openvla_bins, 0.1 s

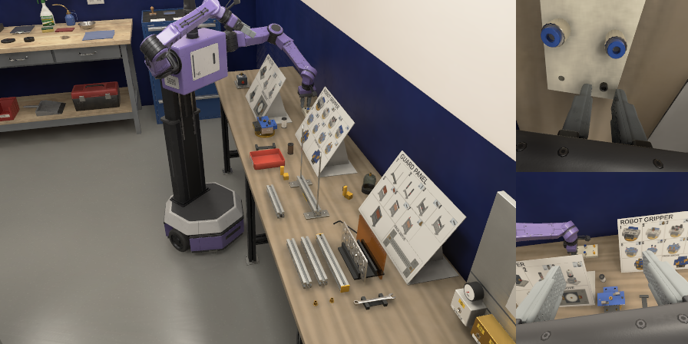R -39 -655 2077, 80 35 50, 28 52 -81, 94. L 277 -392 2613, -3 72 69, -98 11 -15, 26. Base. Camera 1138, -2 -84 -54

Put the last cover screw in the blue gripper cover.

128 128 128 128 128 128 255 128 128 128 128 128 128 71 128 128 128
